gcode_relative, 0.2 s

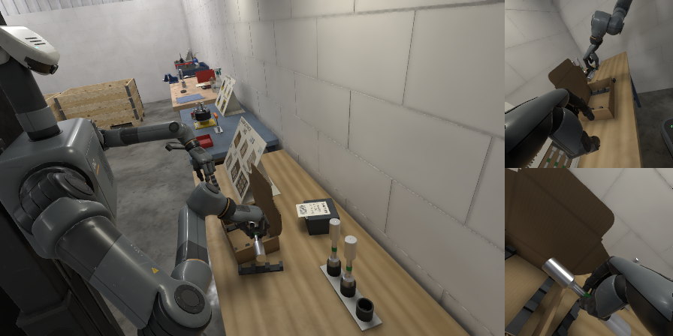R 477 -117 954, 10 -4 -99, 98 -15 10, 8, tips 19 34 123, 25 60 125, 6 58 124, -14 43 56. L 421 263 982, -5 -21 -98, -44 88 -17, 17, tips 16 -24 123, 26 -70 125, 6 -44 75, -13 -40 66. Base. Camera 273 -745 1548, 30 83 -48, 91 -40 -13

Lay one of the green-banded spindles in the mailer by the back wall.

T1 G91 G1 X7.1 Y44.1 Z-4.4 A-2.5 B-10.5 C1.8 S0.0
T1 M100 (thumb) -2.3 -0.7 0.2
T2 G91 G1 X0.0 Y0.0 Z0.0 A0.0 B0.0 C0.0 S16.3
